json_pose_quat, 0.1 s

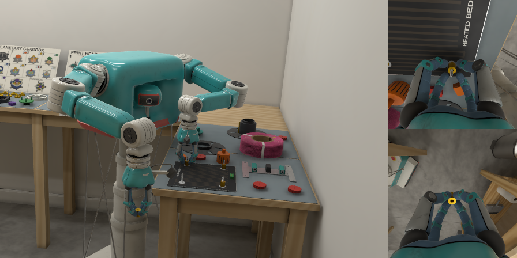R 529 -536 929, 3 0 -100, -8 -100 0, 9, tips 0 -12 123, 11 0 123, 0 11 123, -12 0 123. L 328 -42 889, 0 0 -100, -21 -98 0, 26, tips 0 20 123, 20 0 123, 0 -20 123, -20 0 123. Base. Camera 1240 -1338 1471, -54 79 -28, 81 58 6
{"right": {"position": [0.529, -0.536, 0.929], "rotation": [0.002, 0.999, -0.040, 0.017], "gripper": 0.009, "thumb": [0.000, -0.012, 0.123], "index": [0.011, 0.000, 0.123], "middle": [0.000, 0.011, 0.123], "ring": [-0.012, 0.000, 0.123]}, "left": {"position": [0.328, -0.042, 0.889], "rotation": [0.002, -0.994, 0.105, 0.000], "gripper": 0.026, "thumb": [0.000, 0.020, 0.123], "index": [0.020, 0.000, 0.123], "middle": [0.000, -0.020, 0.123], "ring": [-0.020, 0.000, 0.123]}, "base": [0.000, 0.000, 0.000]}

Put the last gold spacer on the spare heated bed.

{"right": {"position": [0.521, -0.516, 0.943], "rotation": [0.010, 0.997, -0.040, 0.065], "gripper": 0.000, "thumb": [0.000, 0.002, 0.115], "index": [-0.009, -0.002, 0.111], "middle": [0.002, -0.010, 0.110], "ring": [0.007, -0.002, 0.111]}, "left": {"position": [0.331, -0.039, 0.911], "rotation": [0.003, -0.995, 0.101, -0.003], "index": [0.021, 0.000, 0.123]}}
